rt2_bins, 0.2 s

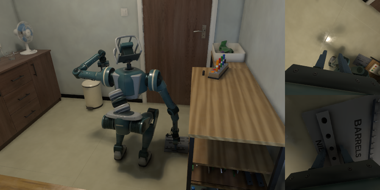R 152 -388 28, 0 -4 -100, 99 14 0, 46. L 302 381 737, 8 3 -100, 34 -94 0, 36. Base. Camera -1511 -610 1486, 85 28 -45, 29 -96 -5

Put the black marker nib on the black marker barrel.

0 128 128 128 128 128 128 149 128 128 128 128 128 128 171 126 139 128
